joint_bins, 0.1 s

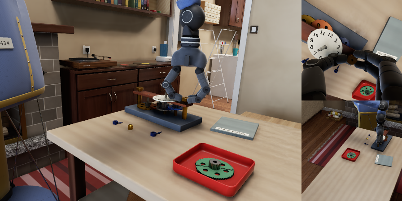R joints 110 22 -108 88 -81 18 161, 842 -79 85, 0 0 -100, 99 -12 0, 15, tips 0 -22 158, 15 13 160, -15 18 159. Torso joints 513. Camera 845 -823 278, -15 95 -26, 98 17 4

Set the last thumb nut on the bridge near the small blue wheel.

130 128 125 128 131 130 116 28 128 126 128 128 129 128 128 130 128 128
